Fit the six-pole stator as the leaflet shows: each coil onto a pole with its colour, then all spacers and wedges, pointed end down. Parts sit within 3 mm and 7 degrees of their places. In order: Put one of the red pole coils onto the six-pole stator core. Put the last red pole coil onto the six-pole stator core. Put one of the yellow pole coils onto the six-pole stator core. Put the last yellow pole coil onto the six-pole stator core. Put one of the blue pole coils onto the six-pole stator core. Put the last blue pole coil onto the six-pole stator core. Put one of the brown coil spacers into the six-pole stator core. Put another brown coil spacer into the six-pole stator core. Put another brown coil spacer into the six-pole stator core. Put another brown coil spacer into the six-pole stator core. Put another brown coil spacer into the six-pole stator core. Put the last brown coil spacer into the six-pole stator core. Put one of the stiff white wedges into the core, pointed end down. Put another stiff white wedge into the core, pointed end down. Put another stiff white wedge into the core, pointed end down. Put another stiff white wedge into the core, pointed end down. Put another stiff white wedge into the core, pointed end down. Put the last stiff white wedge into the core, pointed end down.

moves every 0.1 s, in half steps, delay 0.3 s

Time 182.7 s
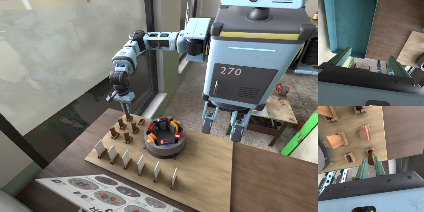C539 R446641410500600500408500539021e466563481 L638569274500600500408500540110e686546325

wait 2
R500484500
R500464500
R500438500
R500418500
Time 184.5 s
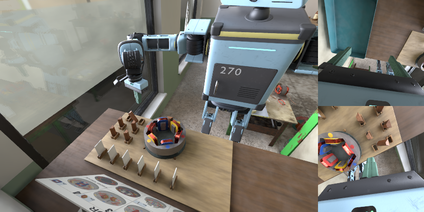C539 R473614392499600500426500568000e462565467 L638568274500600500408500540110e686546325

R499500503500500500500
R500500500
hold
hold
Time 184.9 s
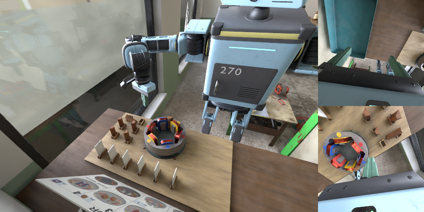C539 R478614390500600499430500571000e462565465 L638569274500600500408500540110e686546325

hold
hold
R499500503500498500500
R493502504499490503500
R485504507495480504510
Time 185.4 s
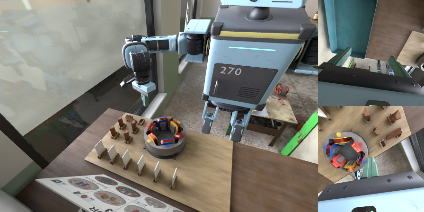C539 R478614390500600500430500571000e462565465 L638569274500600500408500540110e686546325

R472508511490462507508
R459512517486446509512
R454514521484436509500
R452514521482432508506
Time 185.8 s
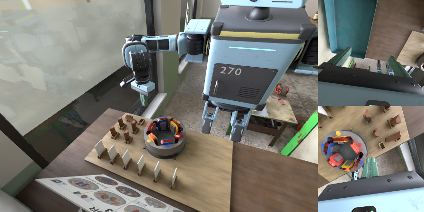C539 R474615391497600496419500559006e463565469 L638569274500600500408500540110e686546325

R454512521478430505500
R454512521478430503505
R454512521479432500500
R458512520480434498505
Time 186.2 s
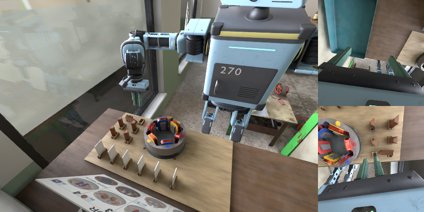C539 R464618395497598480401500514017e467561483 L638569274500600500408500540110e686546325

R460512521480434496500
R462512520481436493505
R463512522482436491500
R464512524484434488506
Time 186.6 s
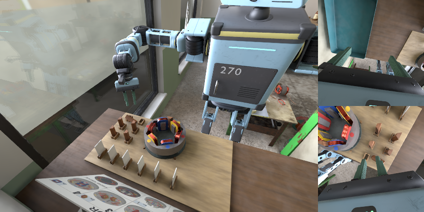C539 R455620400511594468406499465027e470558491 L638569274500600500408500540110e686546325

R462516527483432486500
R462522527485432486500
R470536524490444488500
R480550517495462491500
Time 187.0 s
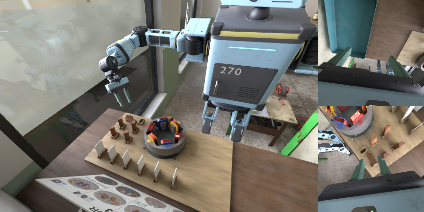C539 R447623405535588467433499426038e468560487 L638569274500600500408500540110e686546325

R490560509496478495500
R497562503
R499552503
R501538502
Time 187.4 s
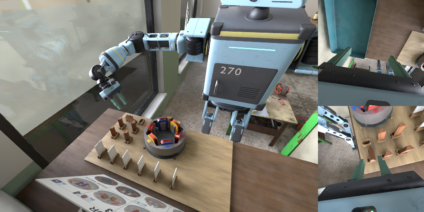C539 R442633409550583475459498409038e465566477 L638569274500600500408500540110e686546325

R498522501
R500510500
hold
hold
